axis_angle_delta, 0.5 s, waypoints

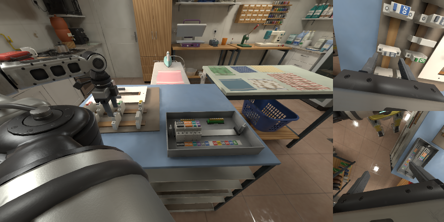R 279 -42 443, 0 0 -100, 0 100 0, 110. L 182 530 109, 0 0 -100, 64 77 0, 57. Base. Head 48 39. Camera 97 64 426, 52 58 -63, 74 -67 0

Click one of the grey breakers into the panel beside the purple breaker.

right position: 0.0 0.0 0.0
left position: 0.0 0.1 -4.1; rotation: 0.19 0.11 0.98 0.9
base: 0.0 0.0 0.0
head: 0.0 -0.1
